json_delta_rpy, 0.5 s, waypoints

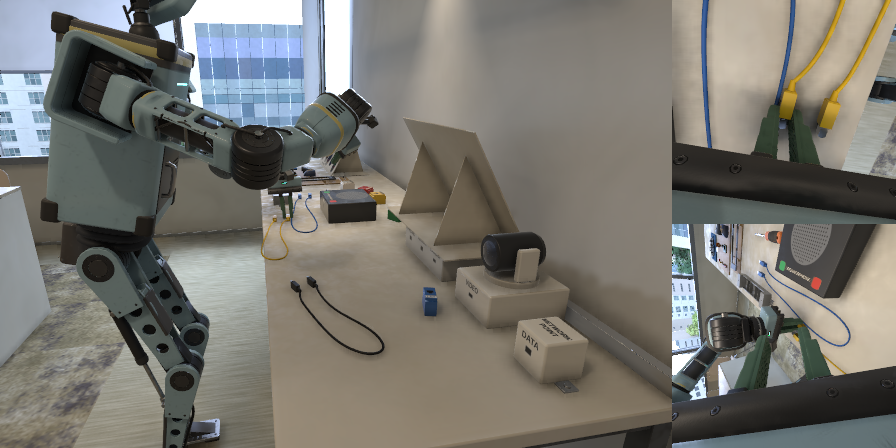R 513 -44 238, -11 78 -62, 46 -51 -73, 32. L 395 129 16, 5 -15 -99, -100 7 -6, 12. Base. Camera 304 -1206 417, 18 93 -31, 98 -19 -1

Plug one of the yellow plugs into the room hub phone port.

{"right": {"position": {"x": 0.2, "y": 1.2, "z": -0.7}}, "left": {"position": {"x": -1.8, "y": 7.5, "z": 41.8}, "rotation": {"roll": -0.5, "pitch": 0.4, "yaw": -1.0}, "grip": 0.00}, "base": {"forward": -0.1, "left": -0.1, "turn_left": 0.0}}
